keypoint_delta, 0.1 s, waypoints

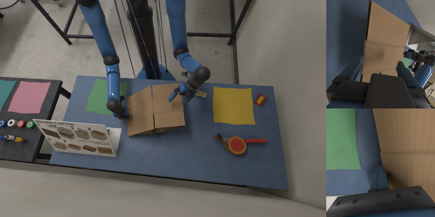R -327 1053 332, 3 100 0, 100 -3 7, 0. L 33 857 362, -53 80 -27, -82 -56 -7, 94. Base. Camera 1067, -6 94 34, 100 6 0

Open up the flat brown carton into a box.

R499499500501501499510500500 L498497500497495500494499499 B499500500
